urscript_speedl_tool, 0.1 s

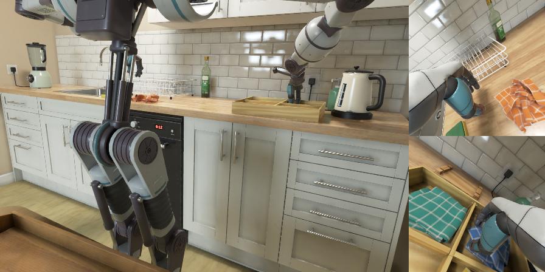R 464 188 1372, 1 100 0, 48 -1 88, 45, tips 21 25 153, 30 91 155, 6 91 154. L -442 55 1723, -1 100 0, -47 0 -88, 45, tips 22 -25 153, 30 -91 154, 5 -91 155. Base. Camera 1128, 1 25 97, 100 -3 0

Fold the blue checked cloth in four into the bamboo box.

speedl(in_tool([0.000, 0.000, 0.000, 0.00, 0.00, 0.00]), a=5) # right
rq_move(164) # right
set_thumb([-0.002, 0.025, 0.000]) # right
set_index([0.001, -0.012, 0.000]) # right
set_middle([0.000, 0.000, 0.000]) # right
speedl(in_tool([0.000, 0.000, 0.000, 0.00, 0.00, 0.00]), a=5) # left
rq_move(157) # left
set_thumb([0.000, 0.000, 0.000]) # left
set_index([0.000, 0.000, 0.000]) # left
set_middle([0.000, 0.000, 0.000]) # left
set_base([0.000, 0.000, 0.00])
